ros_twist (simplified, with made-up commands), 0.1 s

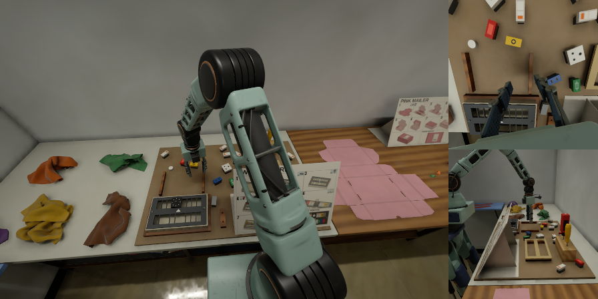R 497 224 114, 2 2 -100, 27 -96 -1, 58. Base. Camera 0 129 780, 69 -5 -73, -8 -100 0

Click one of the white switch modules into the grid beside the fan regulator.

twist: {linear: {x: 0.212, y: -0.152, z: 0.012}, angular: {x: 0.03, y: -0.03, z: 0.44}}
gripper: {position: 0.058}
cmd_vel: {linear: {x: 0.000, y: 0.000}, angular: {z: 0.00}}
